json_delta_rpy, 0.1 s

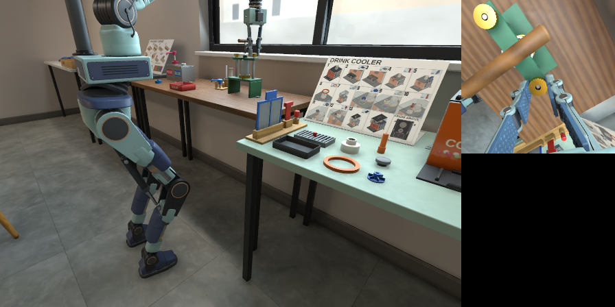R 633 -58 1001, 1 0 -100, 98 -20 1, 27. Base. Camera -204 -1029 1036, 53 74 -42, 81 -58 0

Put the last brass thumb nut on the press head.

{"arm": {"position": {"x": -0.6, "y": 0.1, "z": -0.1}, "rotation": {"roll": 0.3, "pitch": -0.1, "yaw": -11.8}, "grip": 0.00}}
